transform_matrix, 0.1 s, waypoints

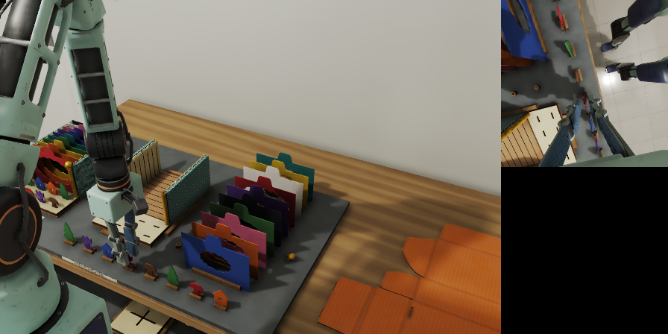R 351 98 862, 0 0 -100, -100 1 0, 20. Base. Camera -228 -503 1620, 73 38 -56, 46 -89 0
matrix: -0.007 -1.000 -0.001 0.351 -1.000 0.007 0.001 0.098 -0.001 0.001 -1.000 0.862; gripper: 0.020
base: 0.000 0.000 0.000

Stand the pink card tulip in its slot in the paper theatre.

matrix: -0.004 -1.000 0.006 0.352 -1.000 0.004 0.004 0.099 -0.004 -0.006 -1.000 0.851; gripper: 0.000
